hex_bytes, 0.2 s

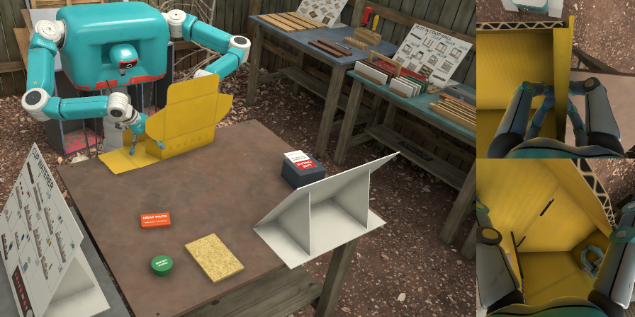R -241 887 1446, 52 77 38, 63 -64 44, 126, tips 0 -105 99, 105 0 99, 0 104 100, -105 0 99. L -63 909 1585, 1 100 -1, 9 1 100, 12, tips 0 18 119, 7 0 114, 0 -7 115, -20 0 120. Base. Camera 1706, 5 55 83, 100 -9 0

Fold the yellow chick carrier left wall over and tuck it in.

80080080080080080000080080080080080080080080080080080080080080182C800800800FFF80083382E84080083C8007BB83D7BC80084D800800800
